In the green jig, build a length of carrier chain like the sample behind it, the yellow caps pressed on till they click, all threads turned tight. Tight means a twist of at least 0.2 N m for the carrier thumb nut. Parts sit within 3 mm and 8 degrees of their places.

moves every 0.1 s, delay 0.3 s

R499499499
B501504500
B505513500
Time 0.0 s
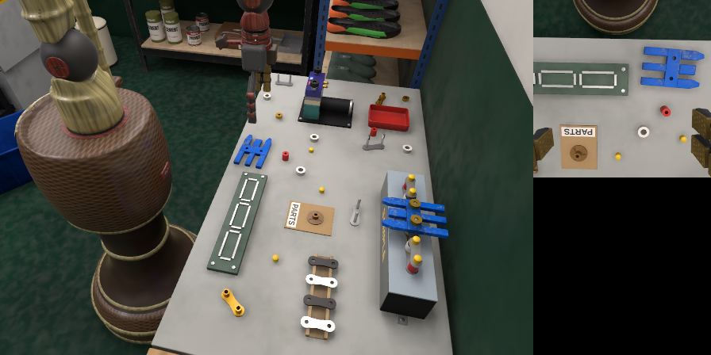C546 R498634448499600500515500599132e413504458

B510525500
B515537500
R501499505 B519547500
B522554500
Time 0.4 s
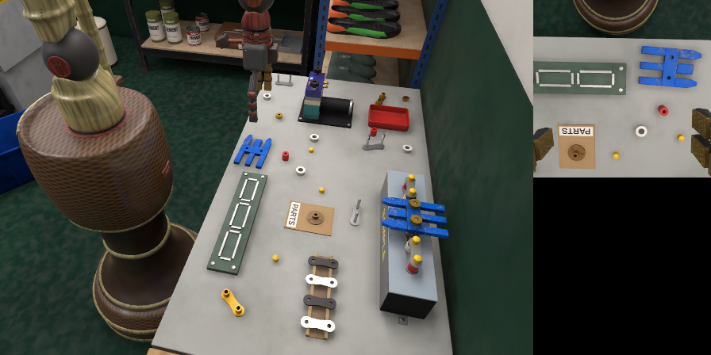C546 R499634451500600500515500599132e414504460

B523558500
B523558500
B522555500
B519549501
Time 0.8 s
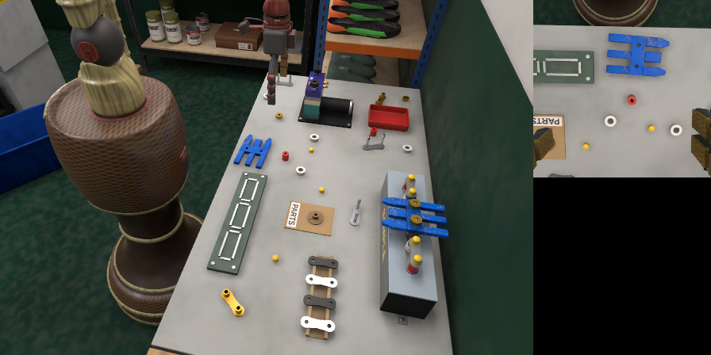C546 R511634471499600500515500599132e425504478

B515541501
B511529500
R497498497 B507517500
hold
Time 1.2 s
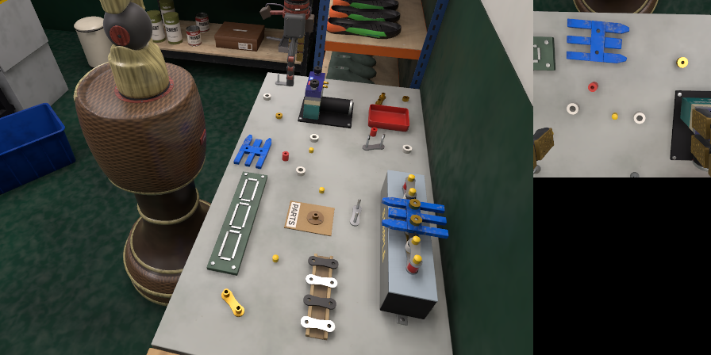C546 R523634493499600500515501599132e437504499

hold
hold
hold
hold
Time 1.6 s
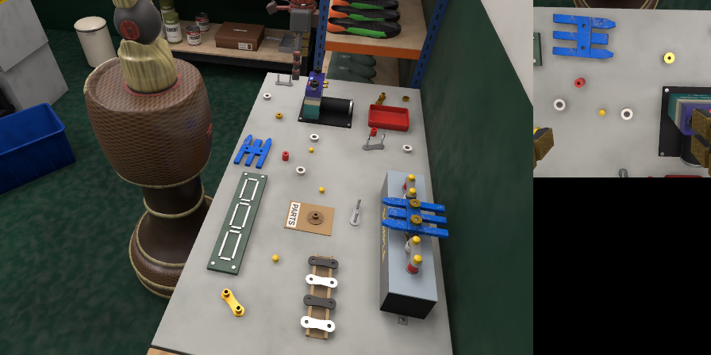C546 R526634498499600500515500599132e441504507

R500501500
R498506498e503509499
R498514498e502517500
R498519499e502522500
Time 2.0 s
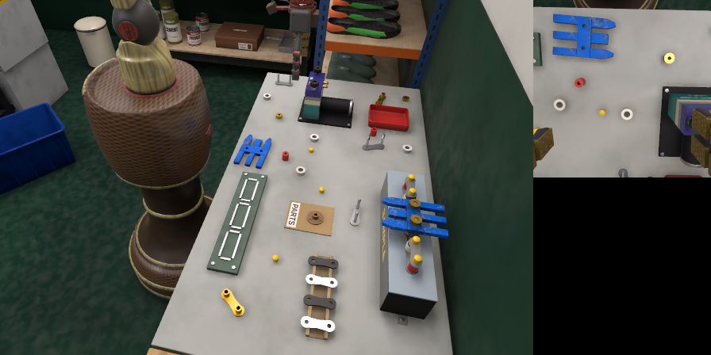C546 R526634498499600500515500599132e441504507

R499516499e502520500
R499510499e502514500
hold
hold
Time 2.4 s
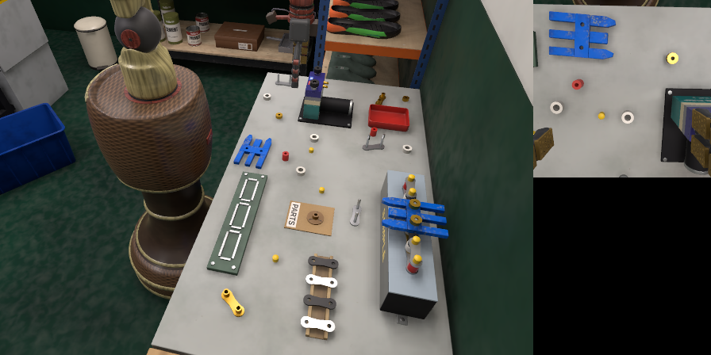C546 R526641497499600500515500599132e442510507

hold
hold
hold
R499491500
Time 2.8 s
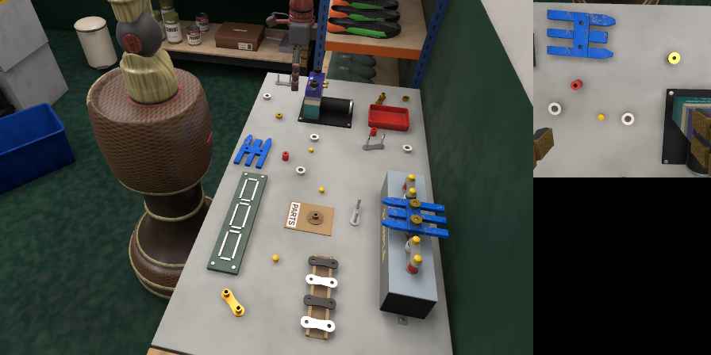C546 R526643497499600500515500599132e441513507

R501484499500502500460
R509486497500506500460
R517495495500510500460
R526507494500515500500
R531516493500518500460
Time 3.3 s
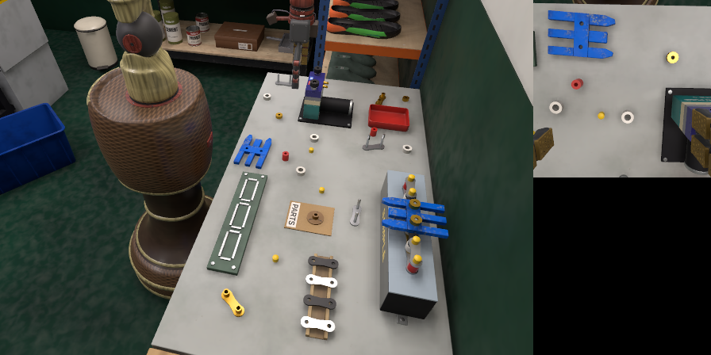C546 R527640497499600500516500599132e440512507

R532520493500518499460
R532520493500518499464
R531519493500519499500
R532519492500519499500
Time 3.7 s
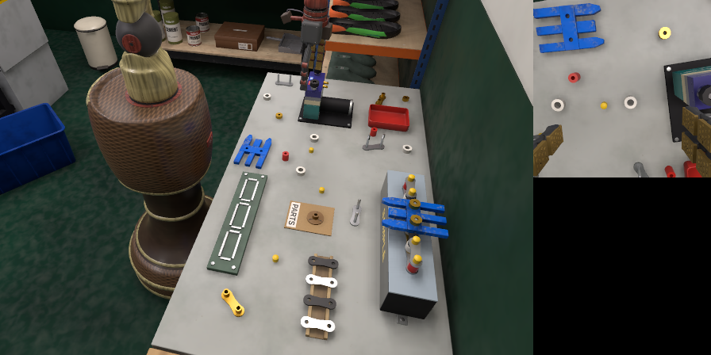C546 R537642495499600500536501593114e450516506

R532520492500519498500
R532520493500519498500
R532520493500519499500
R533519493500519499500
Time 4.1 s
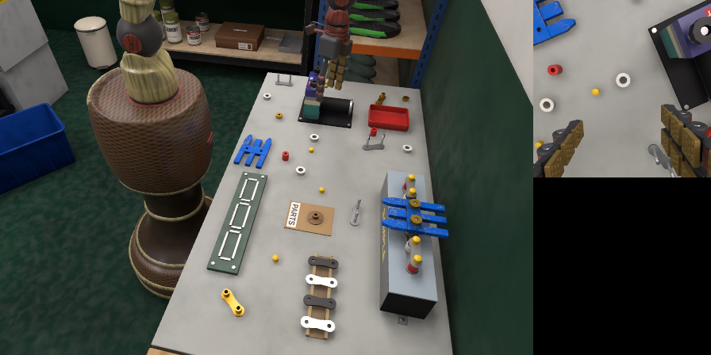C546 R551651493498600500560501580078e465523504

R533520493500519499500
R532519493500519499500
R532519493500518499500
R532519492500518498500
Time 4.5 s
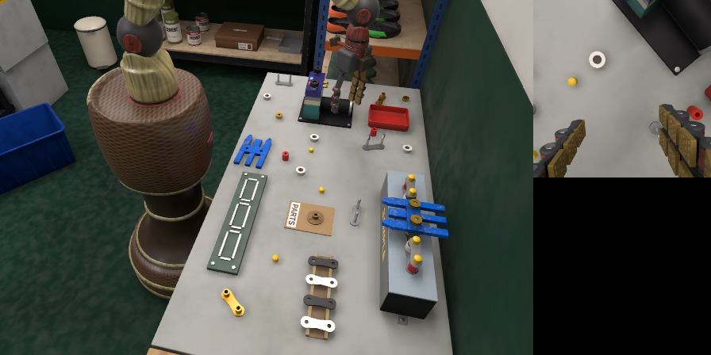C546 R566660490499600500580501559078e479533501

R531519492500518498500
R529518493500518499500
R522513495500514499500
R514508497500508498500
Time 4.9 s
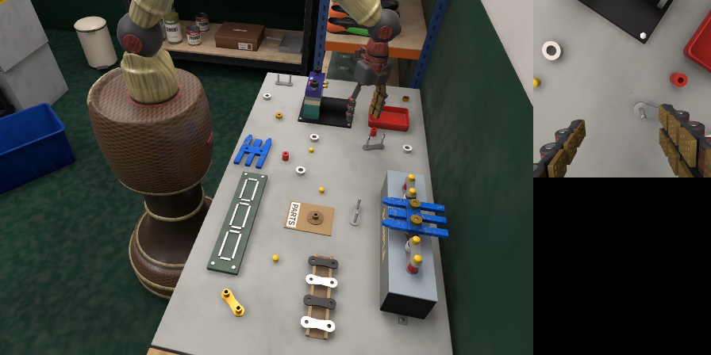C546 R580669487499600500594501535078e492545499

R505502498500504498500
R500499499500501499500
hold
hold
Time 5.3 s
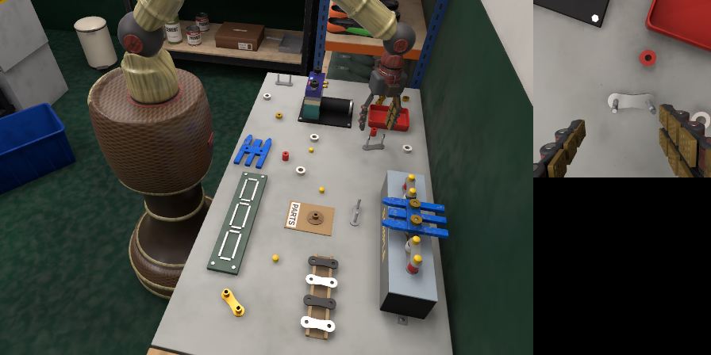C546 R591676485499600500599501515078e500554498

hold
hold
R498497499
R497496498
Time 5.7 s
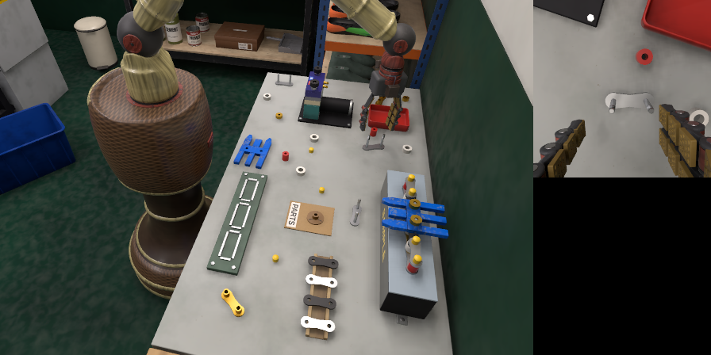C546 R591676485500600500599500515078e500554498

hold
hold
hold
R503505500500502500500
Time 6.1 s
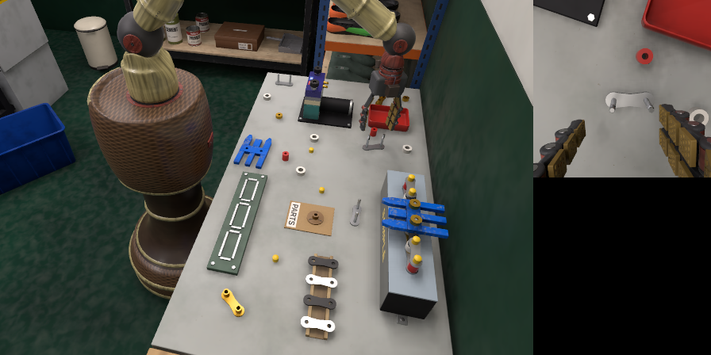C546 R591676485500600500599500515078e500554498

R507512501500503500500
R507523501500503500500
R505528500
R501530500
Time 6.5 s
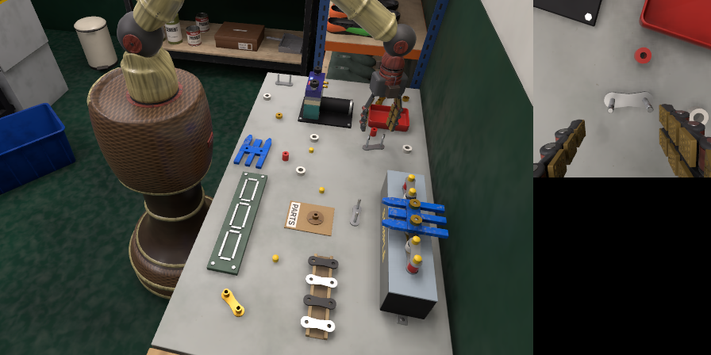C546 R592678485500600500599500513078e500555498

R499526499
R498519499
R498512499
hold
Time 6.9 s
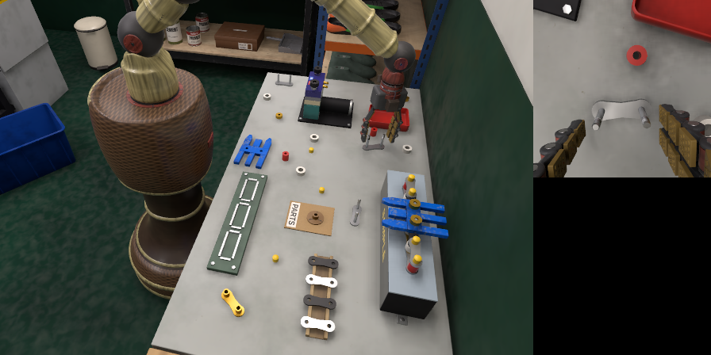C546 R594690485499600500599500511078e505563497

hold
R499498500
R498499500500501500460
R499498499500501500460
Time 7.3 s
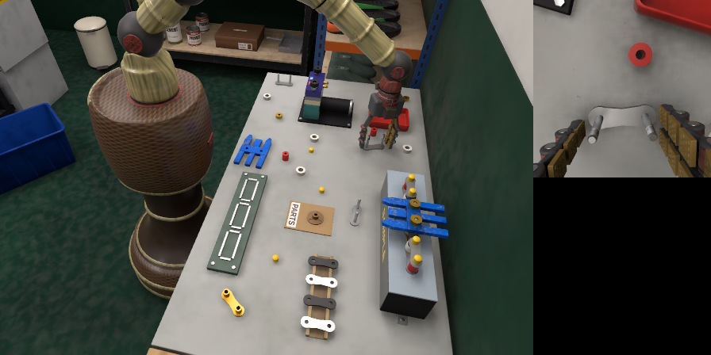C546 R594695485500600500599500511078e507567497

R499498499500500500460
hold
hold
R499498499500500500460
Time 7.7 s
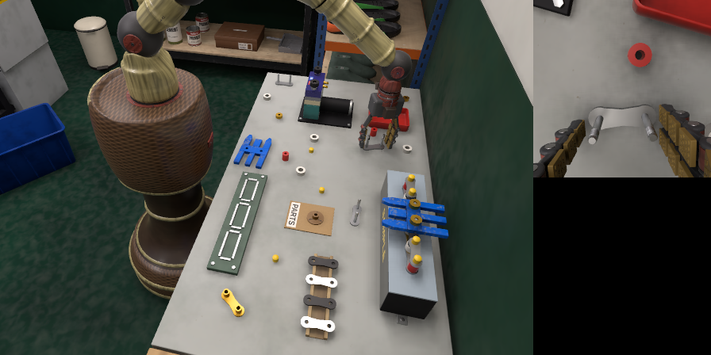C546 R594695485500600500599500510078e507567497

R499498499500500500460
R499498500500500500460
R499498500500500500490
R499498499500500500490
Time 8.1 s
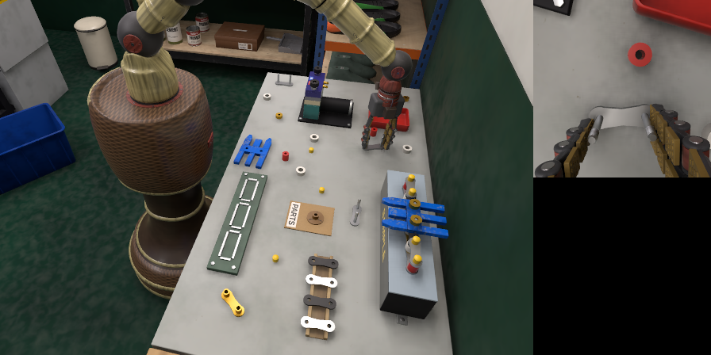C546 R594695485500600500599500510057e507567497

R498498499500500499490
hold
hold
hold
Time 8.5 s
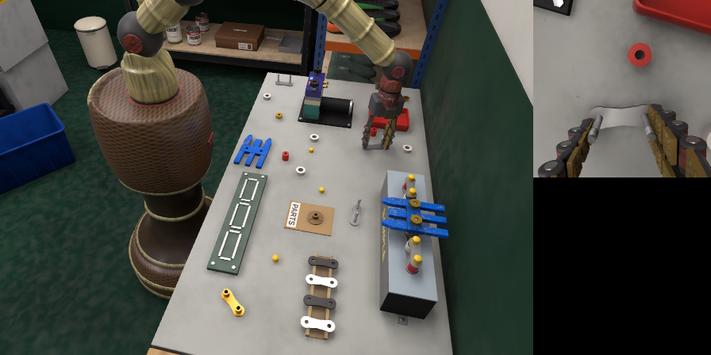C546 R594695485500600500599500510056e507567497

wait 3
R499490499
R498481499
R493469495500498500500
R483465489500495501500
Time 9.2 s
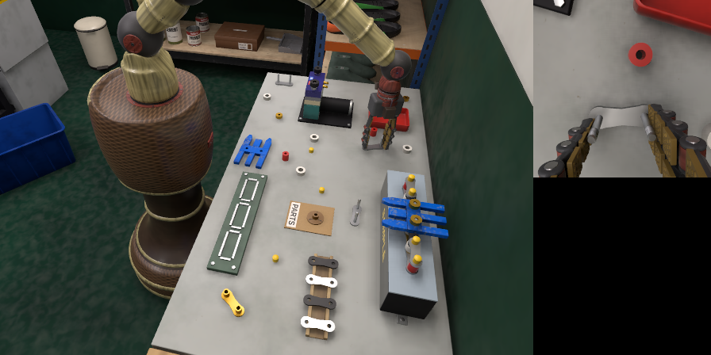C546 R594695485500600500599500510056e506566497

R473466480500491500500
R464473474501488500500
R459480470501486501500
R458486469500486501500
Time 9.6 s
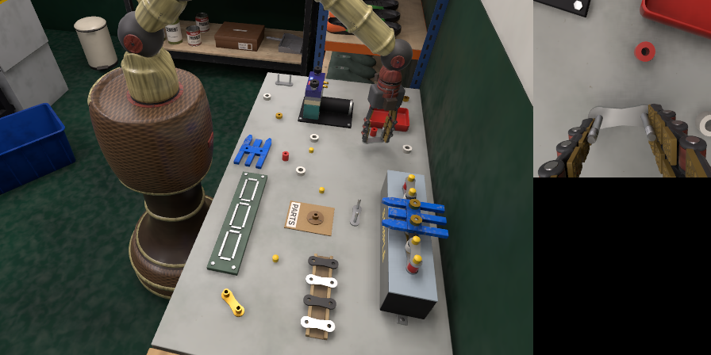C546 R591685483500600500599500514056e502558497

R457492469499485501500
R456496469499485501500
R456498469500485501500
R456498469500485501500
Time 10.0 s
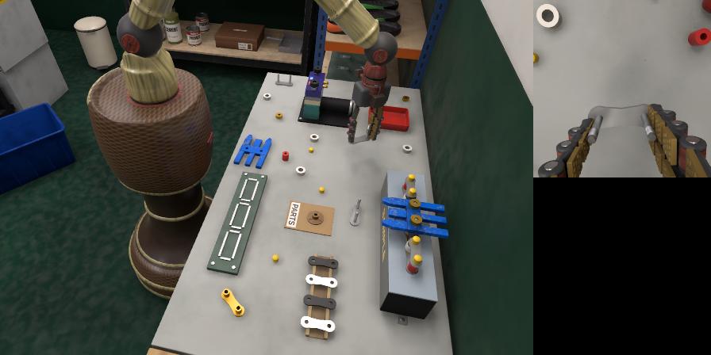C546 R575676471501600501595499533056e490546491

R456498469499485501500
R455499469499486501500
R455499469500486501500
R456499469500485500500
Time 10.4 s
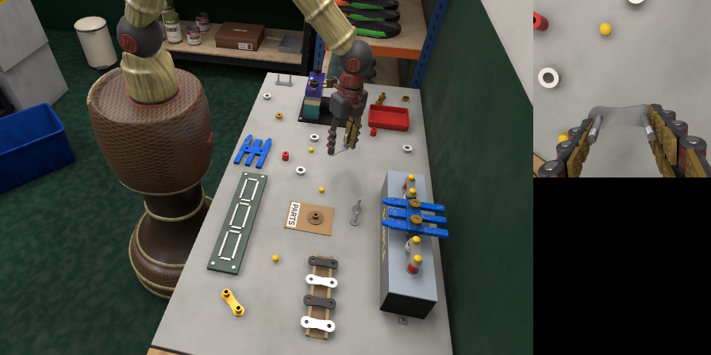C546 R556675458500600501585499553056e480538485

R457498469499485500500
R456498470499485501500
R456498470499485501500
R457498469499485501500
